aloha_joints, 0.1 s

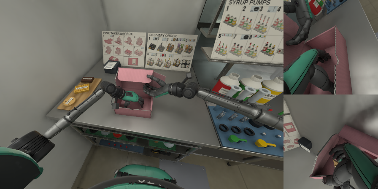R joints 65 48 -78 107 79 -20 161, 527 34 174, 40 89 21, 18 15 -97, 65, tips 12 7 124, 23 89 125, 4 85 125, -12 85 122, -28 87 110. L joints 28 38 -33 105 63 -69 -32, 451 110 16, 2 -1 -100, -39 92 -2, 90, tips 15 6 124, 21 -99 125, 4 -99 125, -12 -100 122, -28 -100 105. Torso joints 273. Base. Head 7 42. Camera 115 17 508, 68 8 -73, 12 -99 -1
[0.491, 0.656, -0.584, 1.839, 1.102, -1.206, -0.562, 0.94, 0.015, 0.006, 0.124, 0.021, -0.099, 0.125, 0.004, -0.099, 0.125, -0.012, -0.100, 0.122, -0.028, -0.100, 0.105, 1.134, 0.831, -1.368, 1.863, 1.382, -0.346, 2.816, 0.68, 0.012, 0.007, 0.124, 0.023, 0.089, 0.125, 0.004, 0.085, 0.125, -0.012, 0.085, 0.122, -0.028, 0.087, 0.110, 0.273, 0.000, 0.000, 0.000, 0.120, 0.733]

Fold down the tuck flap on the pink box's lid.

[0.493, 0.642, -0.601, 1.805, 1.095, -1.205, -0.576, 0.79, 0.015, -0.002, 0.126, 0.021, -0.099, 0.125, 0.003, -0.105, 0.126, -0.012, -0.100, 0.122, -0.028, -0.099, 0.105, 1.100, 0.797, -1.337, 1.792, 1.645, -0.389, 2.682, 0.51, 0.011, 0.016, 0.124, 0.022, 0.086, 0.125, 0.004, 0.085, 0.125, -0.012, 0.085, 0.122, -0.028, 0.087, 0.110, 0.273, 0.000, 0.000, 0.000, 0.120, 0.733]
